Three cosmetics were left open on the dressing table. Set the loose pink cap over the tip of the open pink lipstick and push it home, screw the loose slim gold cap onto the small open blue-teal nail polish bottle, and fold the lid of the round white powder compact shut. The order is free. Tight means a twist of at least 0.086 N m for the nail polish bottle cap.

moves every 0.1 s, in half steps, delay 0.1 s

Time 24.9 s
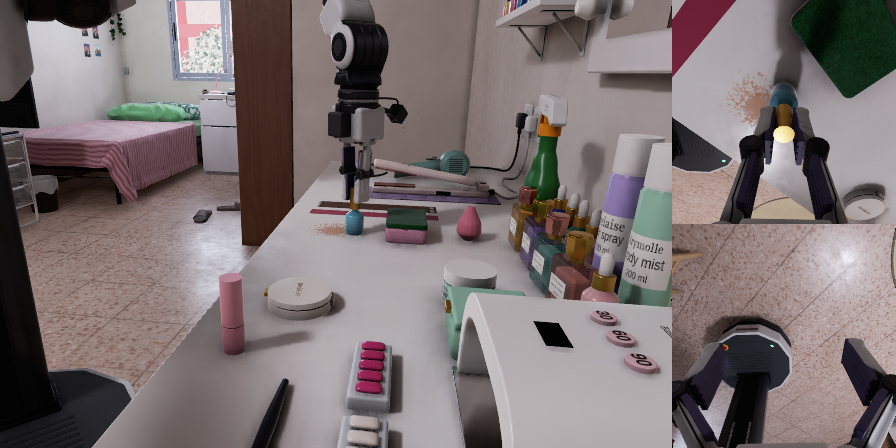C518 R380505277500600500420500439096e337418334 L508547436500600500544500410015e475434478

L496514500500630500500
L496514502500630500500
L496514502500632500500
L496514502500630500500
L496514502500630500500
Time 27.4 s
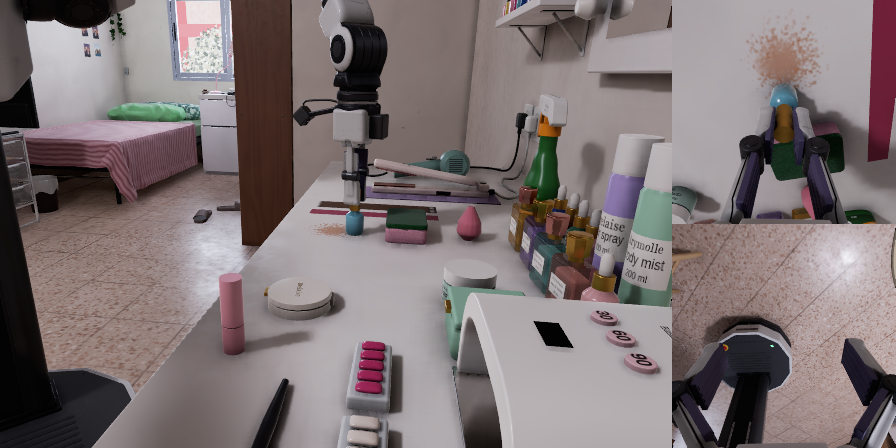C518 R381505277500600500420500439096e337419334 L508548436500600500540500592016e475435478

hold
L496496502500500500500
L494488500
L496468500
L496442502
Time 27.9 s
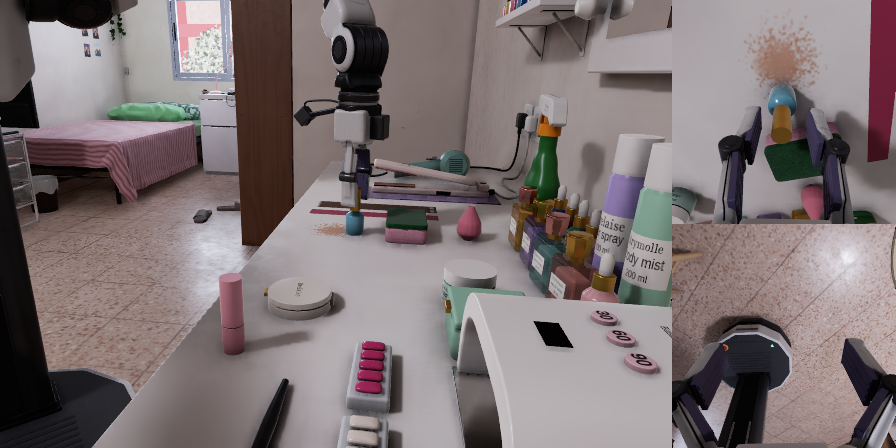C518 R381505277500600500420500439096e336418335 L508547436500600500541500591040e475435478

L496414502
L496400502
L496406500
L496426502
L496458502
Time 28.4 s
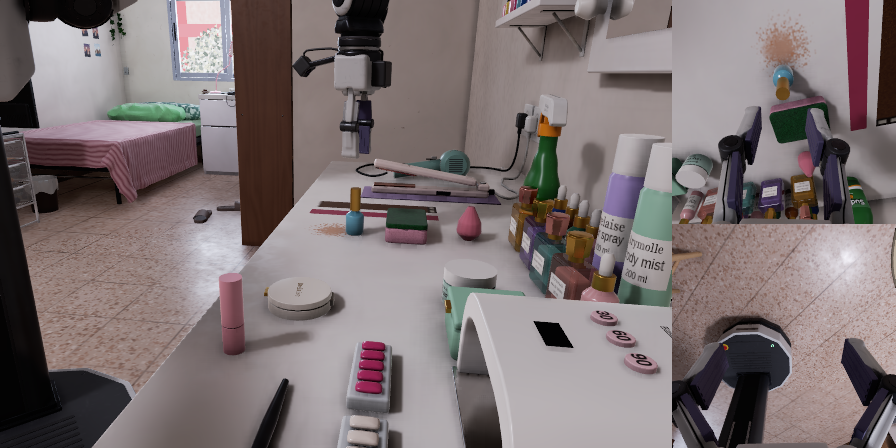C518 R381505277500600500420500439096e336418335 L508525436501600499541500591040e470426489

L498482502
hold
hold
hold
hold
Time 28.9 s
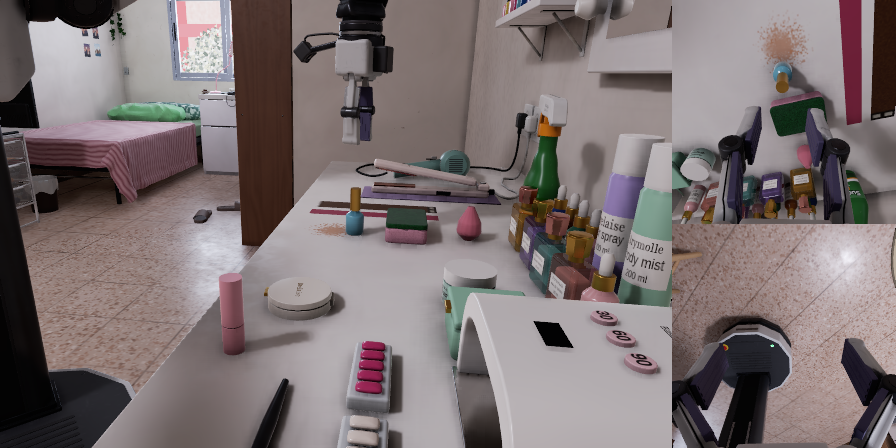C518 R381505277500600500420500439096e337418335 L508523436500600500541500591040e469425490

hold
hold
hold
hold
hold
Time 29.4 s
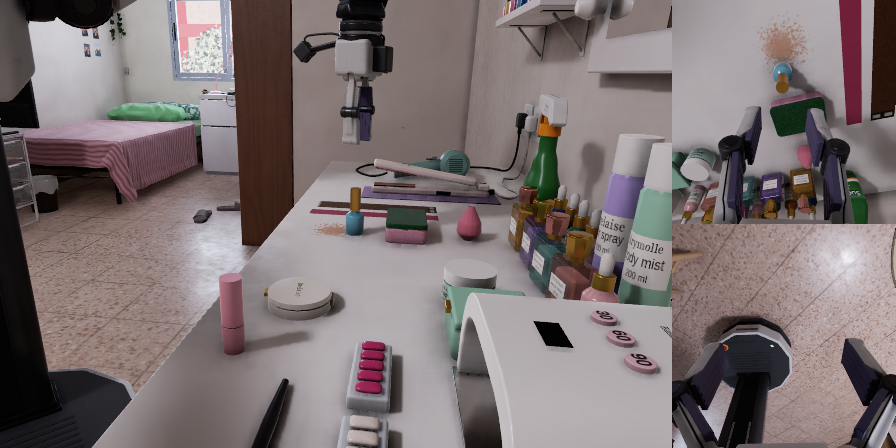C518 R381505277500600500420500439096e337418335 L508523436500600500541500591040e469425490

done
